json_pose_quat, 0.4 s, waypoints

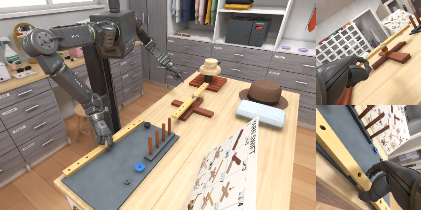R 139 -532 28, -14 -27 -95, 88 -48 1, 44, tips 12 11 104, 20 68 106, 6 68 105, -8 34 56, -18 33 50. L 417 73 76, 30 -34 -89, -77 47 -44, 0, tips 28 -66 79, 24 -92 102, 4 -33 54, -8 -32 49, -18 -32 46. Base. Camera 499 -1090 629, -16 83 -54, 98 18 -1
{"right": {"position": [0.139, -0.532, 0.028], "rotation": [0.081, 0.851, 0.502, -0.132], "gripper": 0.044, "thumb": [0.012, 0.011, 0.104], "index": [0.020, 0.068, 0.106], "middle": [0.006, 0.068, 0.105], "ring": [-0.008, 0.034, 0.056], "little": [-0.018, 0.033, 0.050]}, "left": {"position": [0.417, 0.073, 0.076], "rotation": [0.053, -0.462, 0.855, -0.228], "gripper": 0.000, "thumb": [0.028, -0.066, 0.079], "index": [0.024, -0.092, 0.102], "middle": [0.004, -0.033, 0.054], "ring": [-0.008, -0.032, 0.049], "little": [-0.018, -0.032, 0.046]}, "base": [0.000, 0.000, 0.000]}

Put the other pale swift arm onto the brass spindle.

{"right": {"position": [0.138, -0.532, 0.024], "rotation": [0.080, 0.851, 0.502, -0.132], "index": [0.020, 0.067, 0.106], "ring": [-0.009, 0.034, 0.055]}, "left": {"position": [0.416, 0.073, 0.076], "ring": [-0.008, -0.032, 0.050]}}
